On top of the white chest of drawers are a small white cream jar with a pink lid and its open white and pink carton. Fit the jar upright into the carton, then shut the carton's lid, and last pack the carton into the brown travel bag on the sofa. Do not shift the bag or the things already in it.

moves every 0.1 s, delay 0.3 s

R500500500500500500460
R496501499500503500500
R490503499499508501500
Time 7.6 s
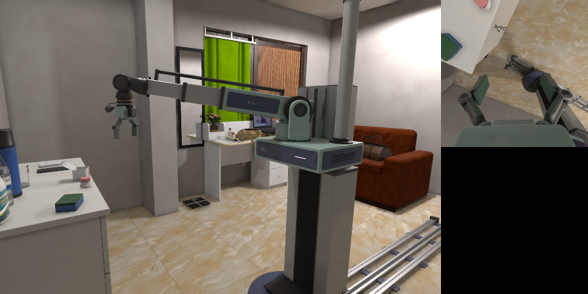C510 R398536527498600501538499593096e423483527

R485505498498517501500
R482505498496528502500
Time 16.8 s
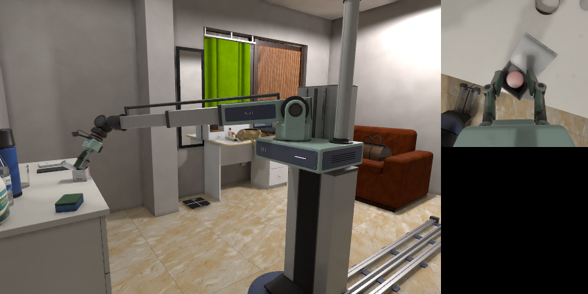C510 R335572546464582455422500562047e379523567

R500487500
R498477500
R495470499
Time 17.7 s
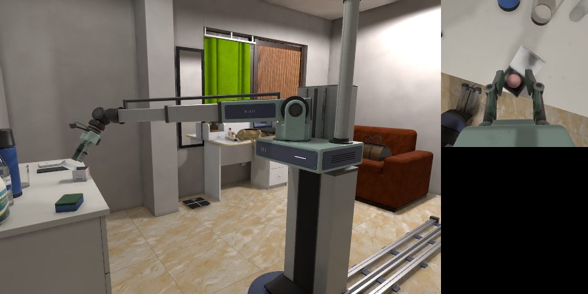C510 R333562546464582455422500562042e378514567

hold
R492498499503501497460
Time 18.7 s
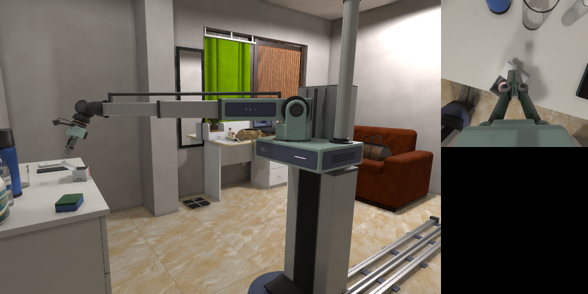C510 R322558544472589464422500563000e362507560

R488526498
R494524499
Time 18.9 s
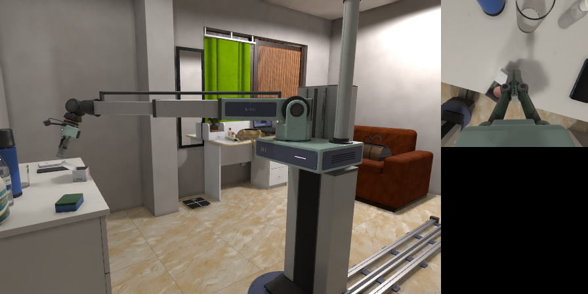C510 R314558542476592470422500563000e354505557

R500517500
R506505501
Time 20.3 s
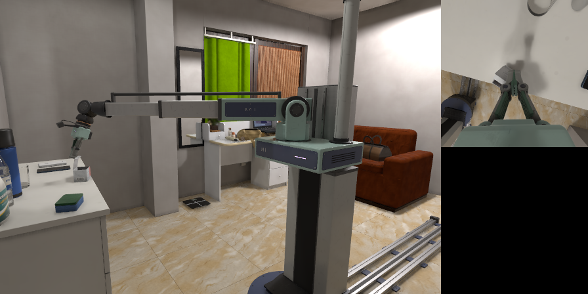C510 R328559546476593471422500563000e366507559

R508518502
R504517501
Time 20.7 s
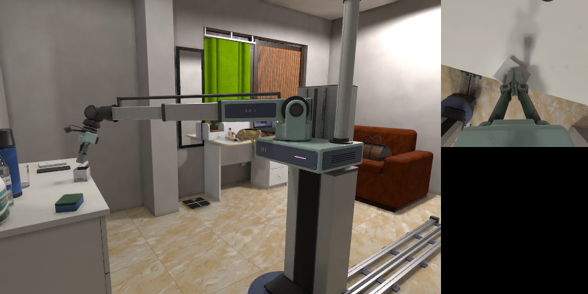C510 R335565547476593470422500563000e373512561

hold
hold
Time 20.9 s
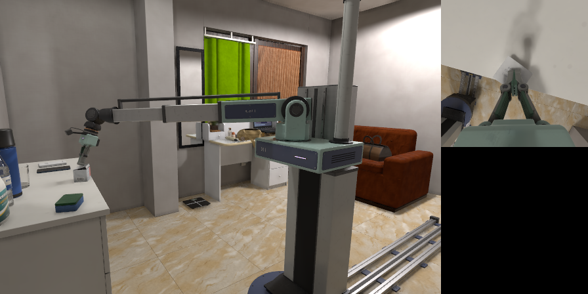C510 R336569547476593470422500563000e374514561

hold
R499496500500503500540
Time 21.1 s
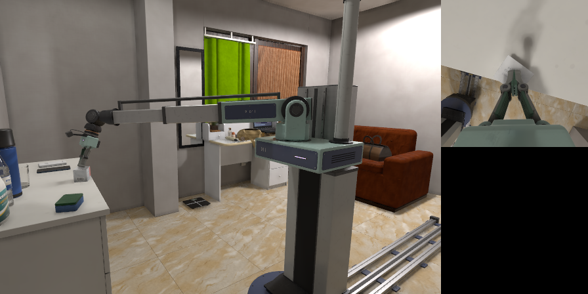C510 R336570548476593470422500563000e374516561

R499491499499506501540
R499489499498512503540
R499491498497517505540
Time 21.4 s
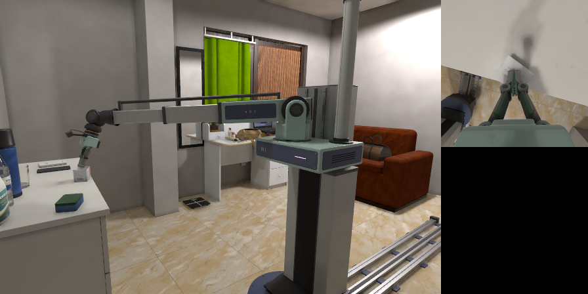C510 R336570548476593470422500563000e374517561

R498495498496523507540
R498498498495527508527
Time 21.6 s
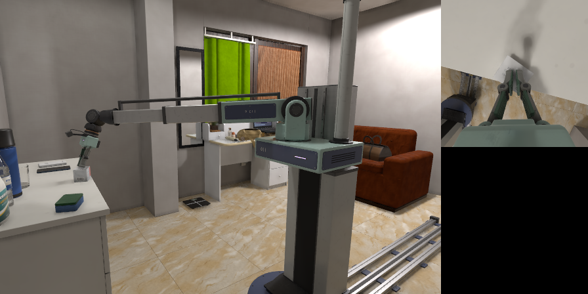C510 R336570547475592471424500565017e374516561

R498498498495528508500
R498498498495528508500
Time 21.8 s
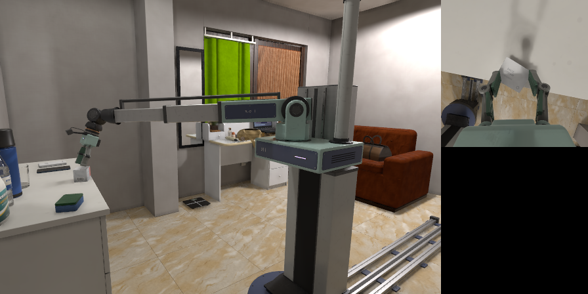C510 R335568547471591472429499571057e377515560

R498498499495525508500
R499498498496522507500
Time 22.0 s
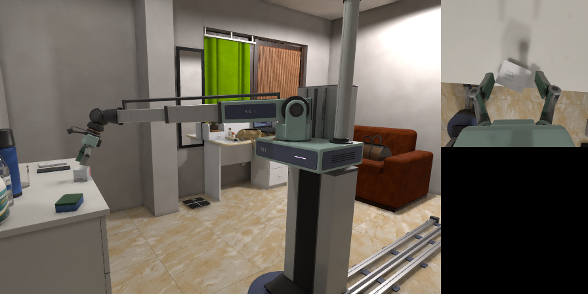C510 R335567547463589474440499580084e381515558

R499499499497517506500
R499499499498512504500
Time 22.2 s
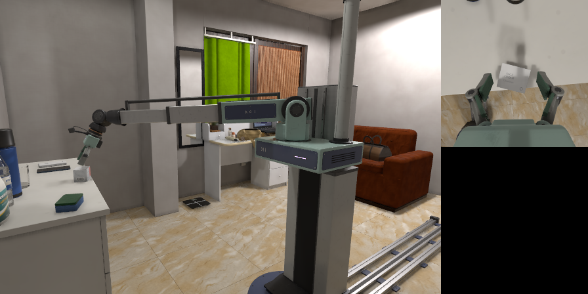C510 R335567547458588477450499587084e385516556

R499500500499507502500
R500500500
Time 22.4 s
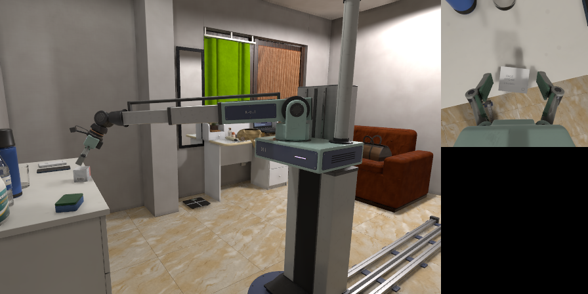C510 R334567547449584482466499594084e388517554

hold
hold
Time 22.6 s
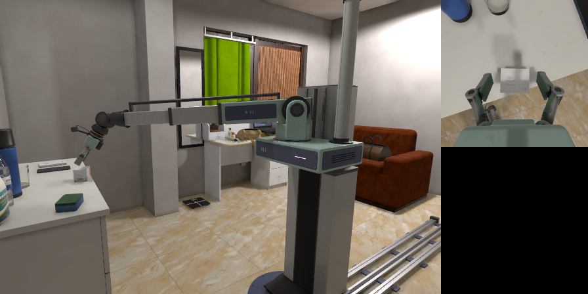C510 R334567546446583485474500596084e390518552

hold
R500508500
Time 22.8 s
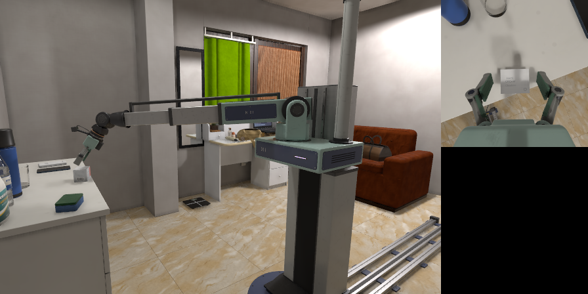C510 R334566546445582486476500597084e390518551

R501516500500501501500
R501524501
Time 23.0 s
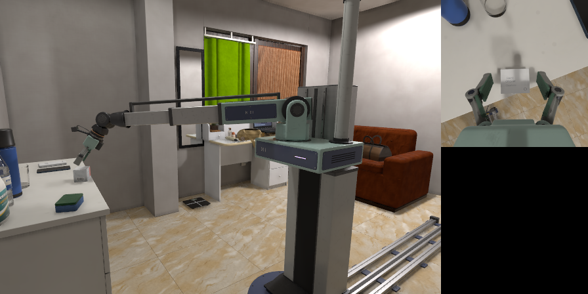C510 R334567546445582487476500597084e390518551

R501526500
R500523500
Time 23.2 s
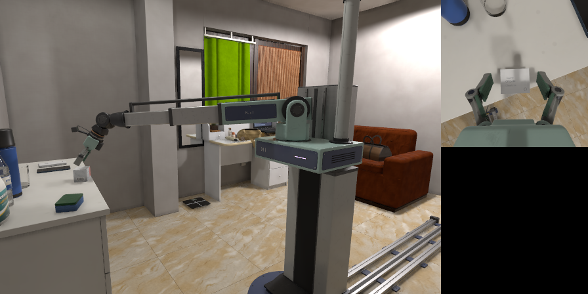C510 R334568546445582487476500597084e390518551

R500519500
R500513500
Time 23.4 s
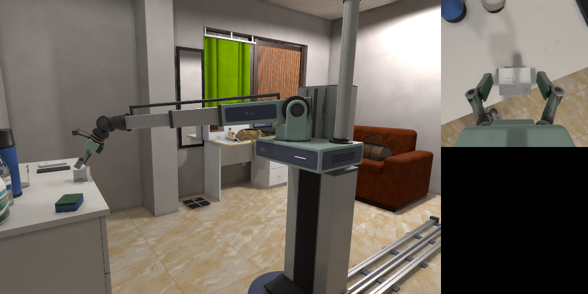C510 R335572546444582487477500597084e391522551

hold
hold
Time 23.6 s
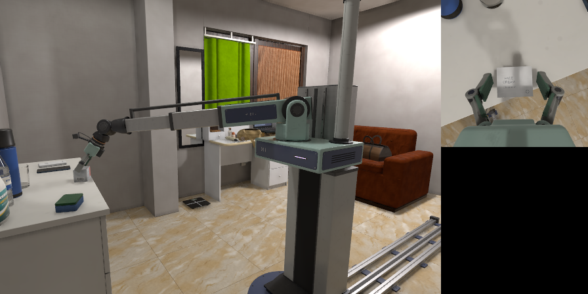C510 R335575546444582487477500597084e391525551

R500500500500500500479
hold
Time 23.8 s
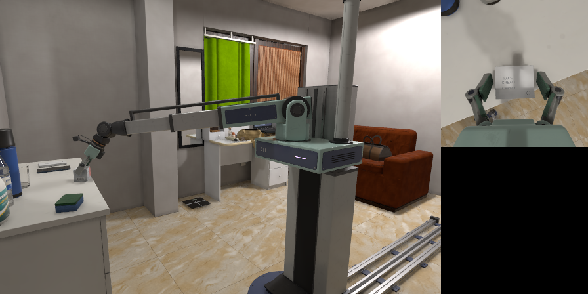C510 R335578546444582487477500597084e391528551

hold
hold
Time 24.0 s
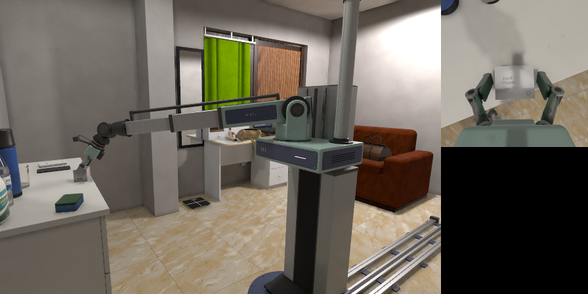C510 R335578546444582487477500597084e391528551

hold
hold
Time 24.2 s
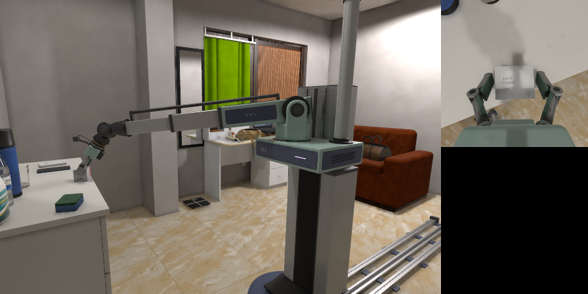C510 R335578546444582487477500597073e391528551

hold
hold
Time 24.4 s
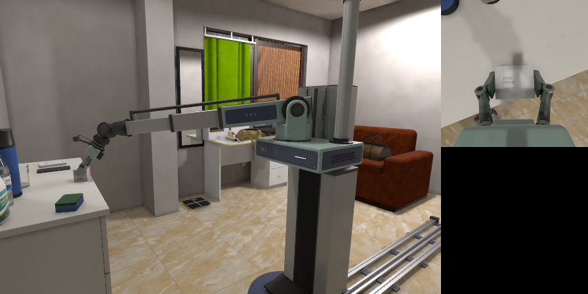C510 R335578546444582487477500597065e391528551

R500492500
R502482500
R512472500
R525468500500499500500
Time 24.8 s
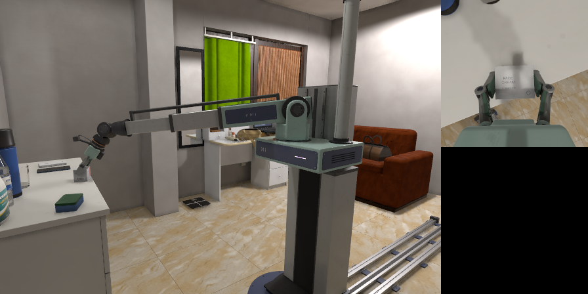C510 R335578546444582487477500597065e391528551

R541472499
R552476498500498500500
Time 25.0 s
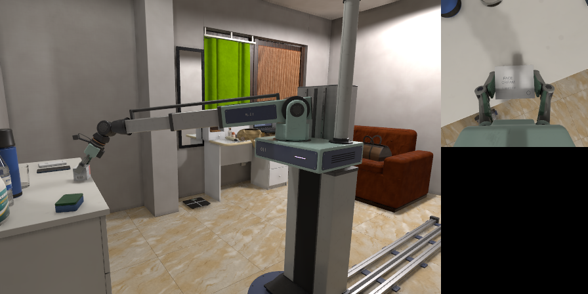C510 R335575546444582487477500597065e391526551

R559480498
R560483498499498500500
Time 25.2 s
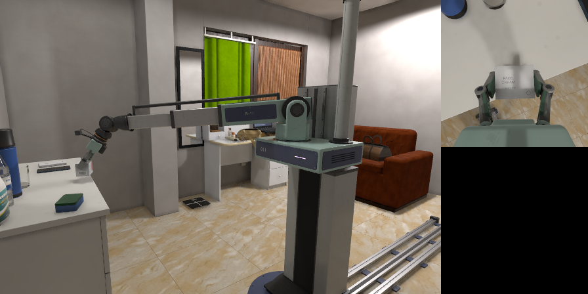C510 R339569546444582487477500597065e394522551

R555486498
R547488498
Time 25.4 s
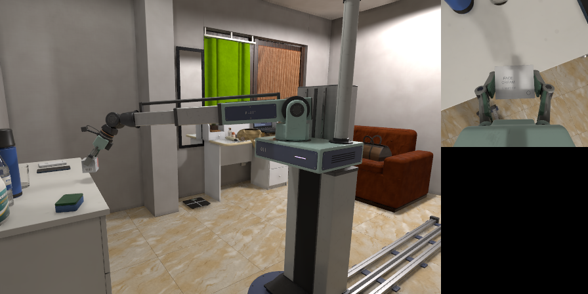C510 R348566546444582486476500597065e402518551

R536491498500499500500
R526493499
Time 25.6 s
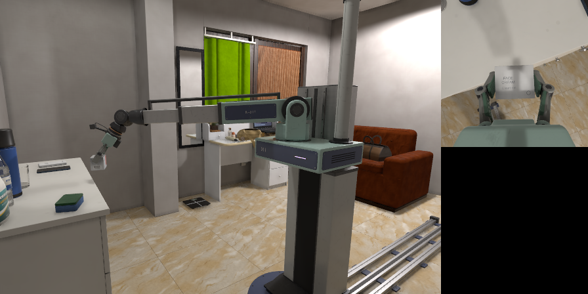C510 R357563546444582485475500597065e412516551

R515496500
R507498500
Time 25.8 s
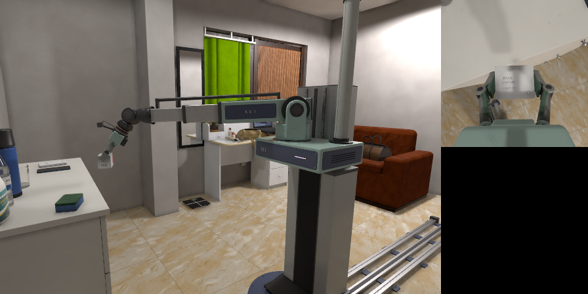C510 R365561545444582485475501597065e420514551

hold
hold
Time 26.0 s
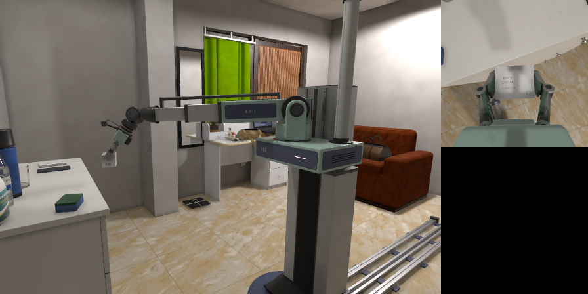C510 R369560545444582485474500597065e425513551

hold
B498500499
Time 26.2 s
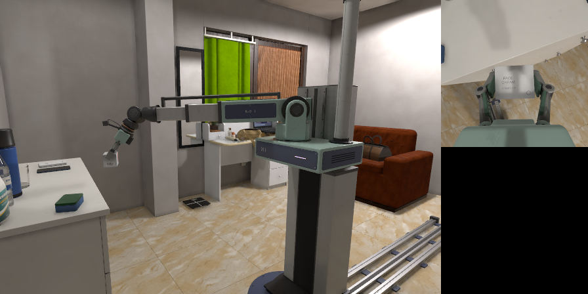C510 R370560545444582485474500597065e426512551

B494500497
B489500496
B485500494
B481500492
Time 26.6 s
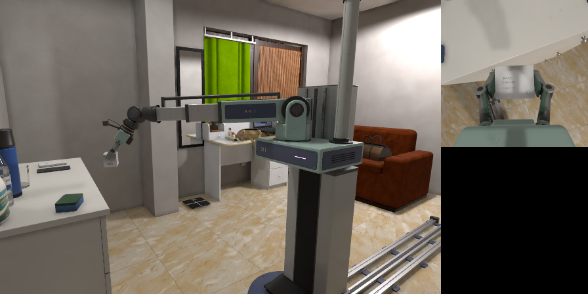C510 R370560545445582485474500597065e427512551

B476500490
B472499488
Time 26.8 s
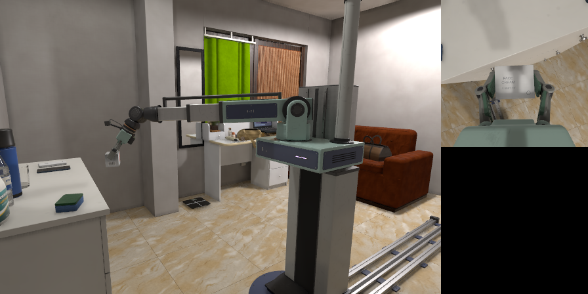C510 R372560548444582485475500597065e428512553

B468499487
B464499485
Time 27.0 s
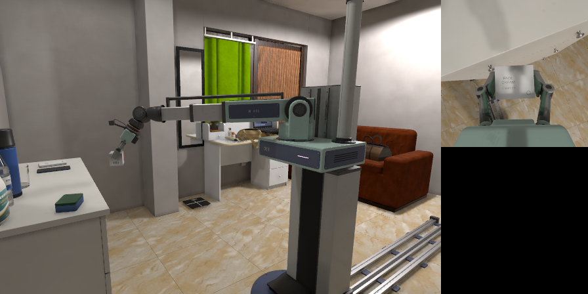C510 R375560553444582486476500597065e432512557

B460498484
B457497482
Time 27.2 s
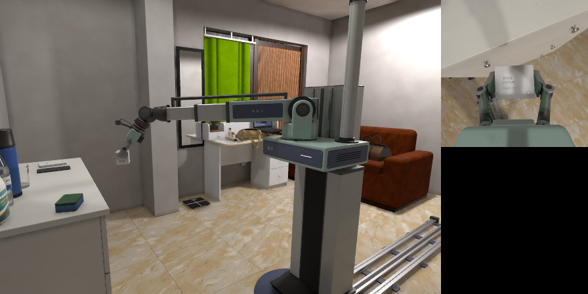C510 R379560558444582486477500597065e437512563

B453497481
B449496479
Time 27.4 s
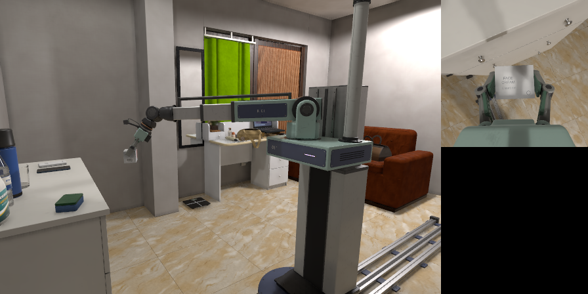C510 R386560566444582488479501598065e444512571

B446494478
B443493477
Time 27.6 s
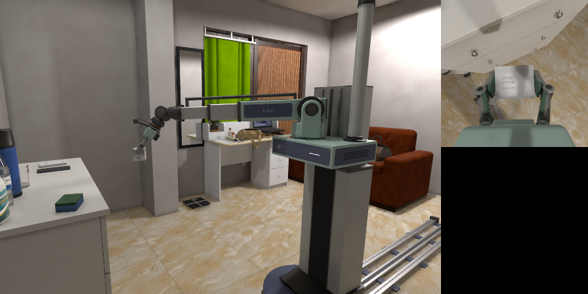C510 R396560580443582489482500598065e453512581

B440492476
B438491475
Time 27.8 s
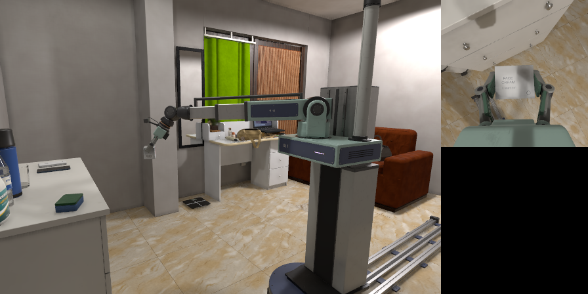C510 R406560592443582491485500599065e463512591

B436489473
B434487473
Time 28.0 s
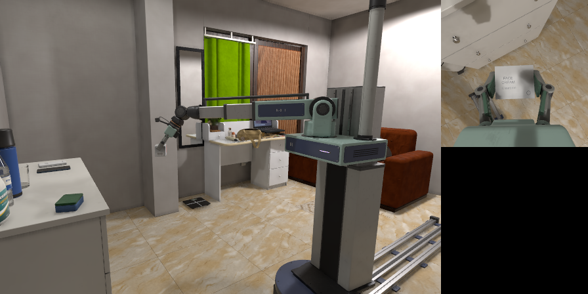C510 R418560607443582493489501599065e474512604

B432485472
B430483472
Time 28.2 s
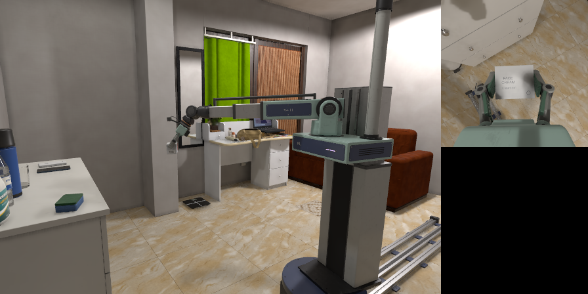C510 R431560622443582495493501600065e488512617

B429482471
B429480471
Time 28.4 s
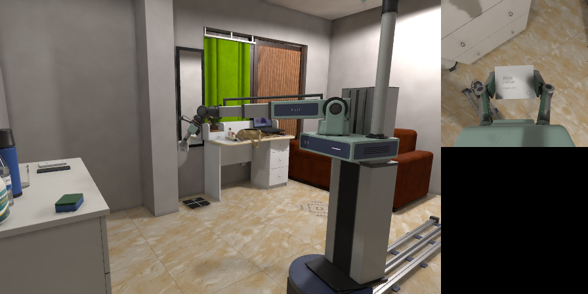C510 R442560635442582497496500600065e502512632

B429478471
B429477470
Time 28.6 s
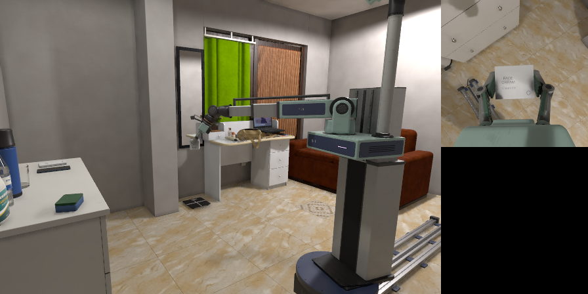C510 R461560657442582500501501600065e517512647

B430475470
B430473471
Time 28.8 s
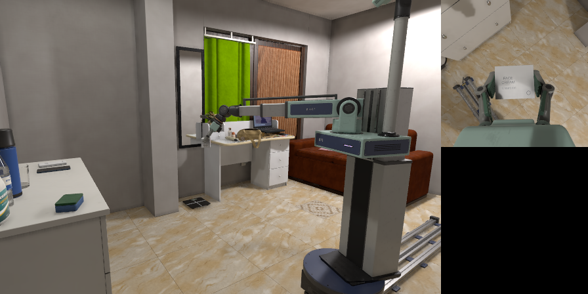C510 R478560675442582503506501600065e533512662

B431472471
B433471471
